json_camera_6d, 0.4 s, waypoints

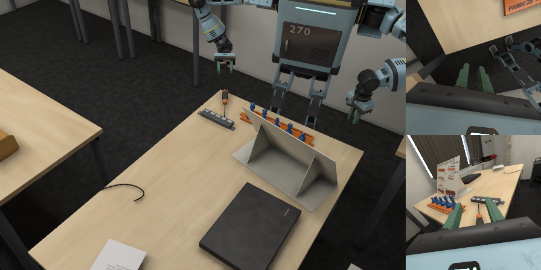R 114 -333 1825, -3 75 -67, -100 -1 3, 52. L 669 -71 1580, -1 72 69, -39 -64 66, 21. Base. Camera 1898, 0 -73 -69
{"right": {"position": [0.114, -0.333, 1.825], "rotation": [-0.015, -0.667, -0.745, -1.000, -0.011, 0.029], "gripper": 0.052}, "left": {"position": [0.669, -0.071, 1.580], "rotation": [-0.920, 0.267, -0.288, -0.393, -0.639, 0.661], "gripper": 0.021}, "base": [0.000, 0.000, 0.000]}

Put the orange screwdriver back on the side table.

{"right": {"position": [0.114, -0.336, 1.823], "rotation": [-0.017, -0.670, -0.742, -0.999, -0.014, 0.035], "gripper": 0.052}, "left": {"position": [0.669, -0.071, 1.580], "rotation": [-0.920, 0.267, -0.288, -0.393, -0.639, 0.661], "gripper": 0.020}, "base": [0.000, 0.000, 0.000]}
